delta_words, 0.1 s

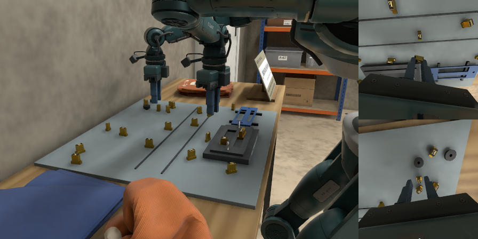R -83 300 1053, 0 100 -1, 22 1 97, 31. L 96 283 873, 0 100 1, 60 -1 80, 16. Base. Camera 355, 0 34 94, 100 1 0

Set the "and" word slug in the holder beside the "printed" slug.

R up 1 L right 5 up 15 near 26 ccw 23 close 5 B500500500
